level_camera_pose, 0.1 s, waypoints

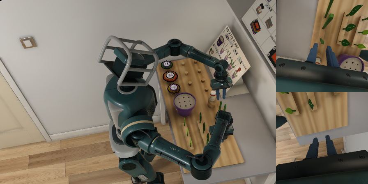R 282 1387 801, 0 100 0, 99 0 14, 22. L 342 1389 1088, 4 96 -28, -99 0 -14, 25. Base. Camera 1609, -8 76 64, 99 10 0
R571847450500600500599500514022 L586847522504596472401500486025 B500500500

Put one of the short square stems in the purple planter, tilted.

R570847450500600500599500513022 L586852519504596473401500485025
